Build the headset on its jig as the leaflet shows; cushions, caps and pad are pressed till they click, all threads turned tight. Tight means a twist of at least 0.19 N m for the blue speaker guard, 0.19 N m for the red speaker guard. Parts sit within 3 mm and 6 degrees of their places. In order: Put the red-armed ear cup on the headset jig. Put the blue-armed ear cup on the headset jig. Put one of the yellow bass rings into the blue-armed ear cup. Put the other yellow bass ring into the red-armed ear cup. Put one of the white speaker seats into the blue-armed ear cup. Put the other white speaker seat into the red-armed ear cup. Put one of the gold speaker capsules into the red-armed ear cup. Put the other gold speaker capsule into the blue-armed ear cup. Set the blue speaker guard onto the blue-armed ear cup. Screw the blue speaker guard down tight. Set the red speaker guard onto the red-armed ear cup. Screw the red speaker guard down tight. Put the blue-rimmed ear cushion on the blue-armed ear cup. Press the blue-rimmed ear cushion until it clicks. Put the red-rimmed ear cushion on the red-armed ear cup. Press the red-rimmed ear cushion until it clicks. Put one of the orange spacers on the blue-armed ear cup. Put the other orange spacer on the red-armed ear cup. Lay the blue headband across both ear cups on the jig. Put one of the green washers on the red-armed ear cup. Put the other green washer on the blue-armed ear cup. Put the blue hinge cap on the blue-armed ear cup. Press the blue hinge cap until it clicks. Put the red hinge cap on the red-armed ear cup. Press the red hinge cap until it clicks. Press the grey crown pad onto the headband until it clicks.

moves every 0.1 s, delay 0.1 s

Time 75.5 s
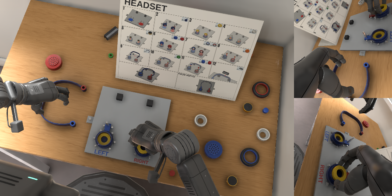C569 R504757312499600500417500556034t515520624i524569626m506569625r490542556l478542551e558729234 L434743341500600500412500453061t515491625i524415626m506416626r490460566l479461560e344707297

Rt500499500i500501500m500501500
Rt500499500
Rt500499500i500502500m500503500
Rt500498500i500503500
R500500500t500495500i500506500m500508501r500500501l500500501
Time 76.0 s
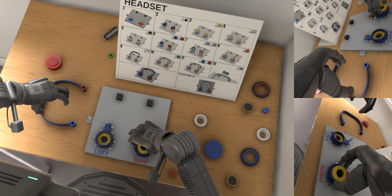C569 R504757312499600500417500556039t515517624i524572626m506571625r490542556l478542551e558729234 L434743341500600500412500453061t515491625i524415626m506416626r490460566l479461560e344707297

Rt500496500i500507500m500510501r500499502
Rt500499500m500511501r500498506l501498505
Rm500503500r500499504l501499503
Rm500499500
Rr500500502l501498503
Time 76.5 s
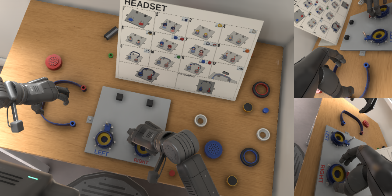C569 R504757312500600500417500556049t515515624i524578626m506579626r490541561l478540555e558729234 L434743341500600500412500453061t515491625i524415626m506416626r490460566l479461560e344707297

Rl501498503
Rr500500502
Rr500500502l500500502
Rr500500502
R501494501r500500502
R503483501l500501501
R511476506500503500500
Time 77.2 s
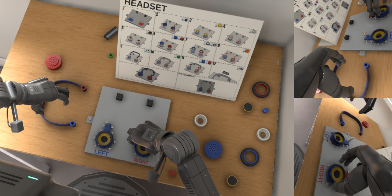C569 R504754312500600500417500556049t515515624i524578626m506579626r490541565l479539559e559728235 L434743341500600500412500453061t515491625i524415626m506416626r490460566l479461560e344707297

R526479514500509500500
R540486521500515500500e509494502
R548493524500518500500e507495499
R550497525500520500500
R550499526500520499500
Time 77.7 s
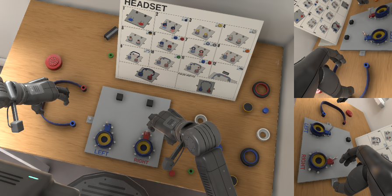C569 R523748322499600500434500575049t515515624i524578626m506579626r490541566l478539560e563725236 L434743341500600500412500453061t515491625i524415626m506416626r490460566l479461560e344707297

R549500526500520499500
R548500526500519499500
R545502523500518499500
R540505520500516499500
R530510515501513500500
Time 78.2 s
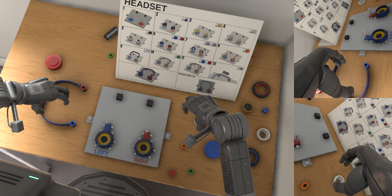C569 R548750334500600500464500593049t515515624i524578626m506579626r490541566l478539560e565724239 L434743341500600500412500453061t515491625i524415626m506416626r490460566l479461560e344707297

R518517510501509500500
R508519505500505500500
R502516501500502499500
R500510500e494505498
R500505500
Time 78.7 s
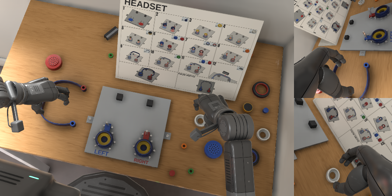C569 R552757336500600500470500595049t515515624i524578626m506579626r490541566l478539560e563726239 L434743341500600500412500453061t515491625i524415626m506416626r490460566l479461560e344707297

hold
hold
hold
R499506500
R499513499
R499516499
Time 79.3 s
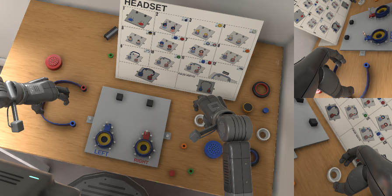C569 R552760336500600500470500595049t515515624i524578626m506579626r490541566l478539560e562727238 L434743341500600500412500453061t515491625i524415626m506416626r490460566l479461560e344707297

R500514499
R500510500
R500507500
R500503501
R500501501
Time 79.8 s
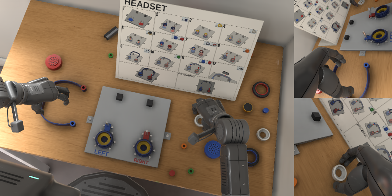C569 R552765336500600500470500595049t515515624i524578626m506579626r490541566l478539560e560727237 L434743341500600500412500453061t515491625i524415626m506416626r490460566l479461560e344707297

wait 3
Rt500505500i500494500m500495500
hold
Rt500505500i500494500m500495500
Rt500505500i500494500m500495500
Ri500494500m500495500
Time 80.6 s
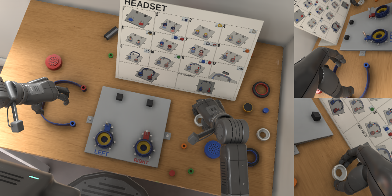C569 R552765336500600500470500595039t515519625i524572626m506573626r490541566l478539560e560727237 L434743341500600500412500453061t515491625i524415626m506416626r490460566l479461560e344707297

Rt500499500i500499500m500494500
Rt500504499i499497499m500499499
Rt501509499i499495499m500498499r500500499l501500498
Rt501511498r500500497
Rt501508499i500496499l501500497
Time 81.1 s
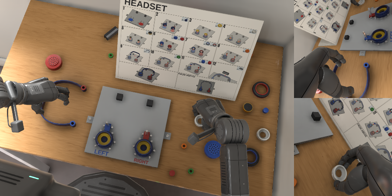C569 R552765336500600500470500595036t515520625i524570626m506571625r490541565l479539559e560727237 L434743341500600500412500453061t515491625i524415626m506416626r490460566l479461560e344707297

R500494500r500500497
R500483500r500500497l500500498
R496470500500498500500i499495499l500500498
R489461498500495500500
R476465495500489501500r500501498l500501498
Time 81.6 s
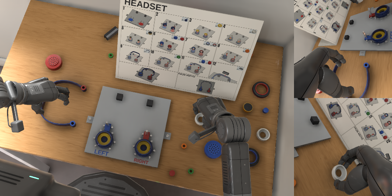C569 R551757336500600500468500595036t515520624i524571626m506571626r490541561l479539555e563725239 L434743341500600500412500453061t515491625i524415626m506416626r490460566l479461560e344707297

R462476492499481500500
R452490489499475500500t500508499m500497499r500501498l500501498e499500511
R448496488500473500500r500501498e495503512
R447499488500472501500t501509499i499494499l500501498e493505514
R447499489500472501500
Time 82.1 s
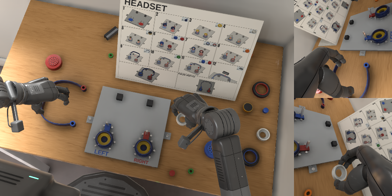C569 R527748331501600500432500573035t515520625i524571626m506571625r490542558l478541553e563725245 L434743341500600500412500453061t515491625i524415626m506416626r490460566l479461560e344707297

R447500489500472501500t501510498r500501499
R447500488499473500500r500501498
R447499488499472500500l500500499
R447499488500472501500m500496499
R449499489500473501500t501508499m500497499
